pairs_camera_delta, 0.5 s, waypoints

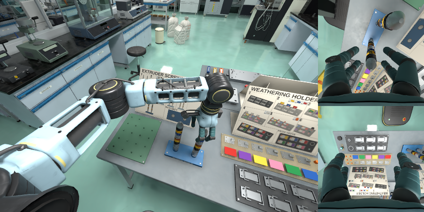R 501 125 232, 0 70 72, -95 -23 22, 112, tips 19 -66 131, 19 66 131, -19 66 131, -19 -66 131. L 165 103 525, 0 69 72, -7 -72 69, 52, tips 19 34 131, 19 -34 131, -19 -33 131, -19 33 131. Base. Head 19 46. Camera 687, 0 -70 -72

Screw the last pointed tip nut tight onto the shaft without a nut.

R: position x=+0 y=+0 z=+0 rotation rx=+0.0 ry=+0.0 rz=+0.0 | L: position x=+14 y=+11 z=-11 rotation rx=-0.6 ry=-50.8 rz=-52.2 grip=-1 thumb thumb_x=+0 thumb_y=+1 thumb_z=+0 index index_x=+0 index_y=+1 index_z=+0 middle middle_x=+0 middle_y=-1 middle_z=+0 ring ring_x=+0 ring_y=+0 ring_z=+0 | base forward=+0 left=+0 turn_left=+0.0
